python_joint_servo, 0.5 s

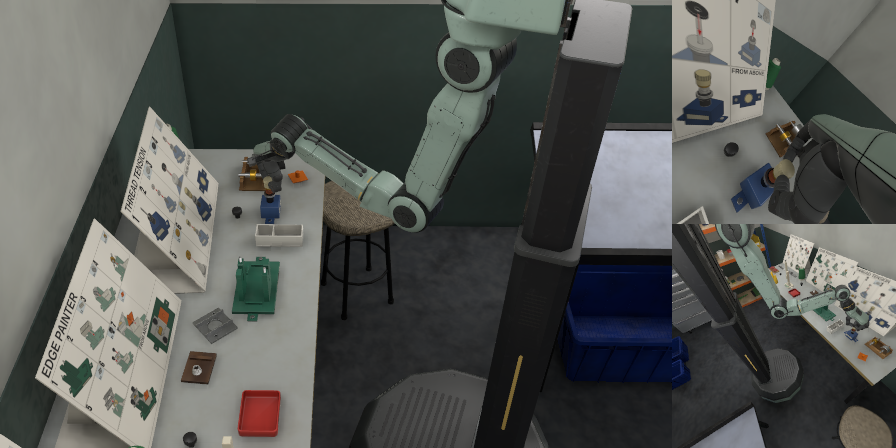R joints 13 8 100 -19 -76 30, 597 -169 95, -1 0 -100, 72 -70 -1, 10, tips 23 35 128, 24 76 130, 8 54 76, -13 51 68. Torso joints 743. Base. Camera -103 1222 1313, 26 -70 -66, -94 -34 -1
arm.servo_j([0.225, 0.137, 1.738, -0.334, -1.330, 0.532])
arm.gripper.move(0.010)
arm.move_thumb(0.023, 0.035, 0.128)
arm.move_index(0.024, 0.076, 0.130)
arm.move_middle(0.008, 0.054, 0.076)
arm.move_ring(-0.013, 0.051, 0.068)
torso.move(0.743)
base.move(0.000, 0.000, 0.000)

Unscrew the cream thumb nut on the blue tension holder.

arm.servo_j([0.397, 0.139, 1.734, 0.144, -1.245, -0.246])
arm.gripper.move(0.000)
arm.move_thumb(0.023, 0.040, 0.127)
arm.move_index(0.025, 0.069, 0.128)
